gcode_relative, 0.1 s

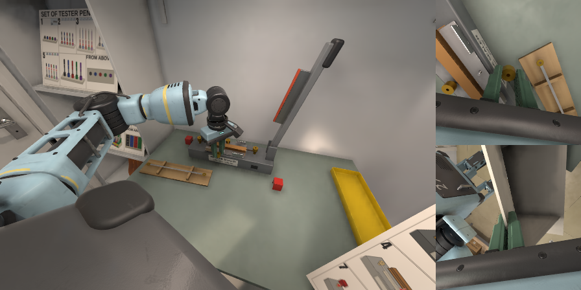R 353 -311 281, -41 28 -87, 72 -49 -50, 3. L 514 305 101, 1 -1 -100, -94 33 -1, 20. Base. Head 37 39. Camera 174 51 483, 62 46 -63, 60 -80 0

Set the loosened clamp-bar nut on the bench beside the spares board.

T1 G91 G1 X0.0 Y0.0 Z0.0 A0.0 B0.0 C0.0 S0.3
T2 G91 G1 X-10.2 Y-0.8 Z-3.3 A0.4 B-0.4 C-10.5 S0.3
